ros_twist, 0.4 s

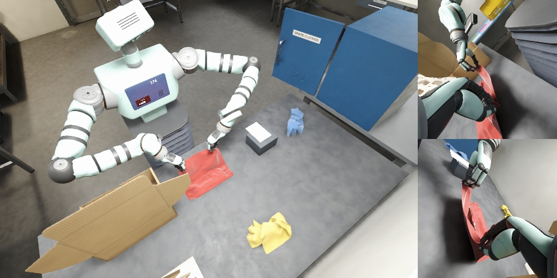R 380 -45 98, 4 3 -100, 79 62 5, 0, tips 13 36 103, 18 47 104, 3 48 104. L 381 145 105, 0 0 -100, -8 100 0, 0, tips 13 -35 103, 17 -47 104, 4 -48 105. Base. Camera 884 -138 925, -54 28 -79, 54 84 -7

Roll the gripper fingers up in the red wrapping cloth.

right_twist: {linear: {x: 0.079, y: 0.003, z: 0.030}, angular: {x: 0.05, y: -0.07, z: -0.19}}
right_gripper: {position: 0.000}
right_thumb: {thumb_x: 0.000, thumb_y: 0.000, thumb_z: 0.000}
right_index: {index_x: 0.000, index_y: 0.000, index_z: 0.000}
right_middle: {middle_x: 0.000, middle_y: 0.000, middle_z: 0.000}
left_twist: {linear: {x: 0.085, y: 0.005, z: 0.026}, angular: {x: 0.00, y: 0.00, z: 0.00}}
left_gripper: {position: 0.000}
left_thumb: {thumb_x: 0.000, thumb_y: 0.000, thumb_z: 0.000}
left_index: {index_x: 0.000, index_y: 0.000, index_z: 0.000}
left_middle: {middle_x: 0.000, middle_y: 0.000, middle_z: 0.000}
cmd_vel: {linear: {x: 0.000, y: 0.000}, angular: {z: 0.000}}
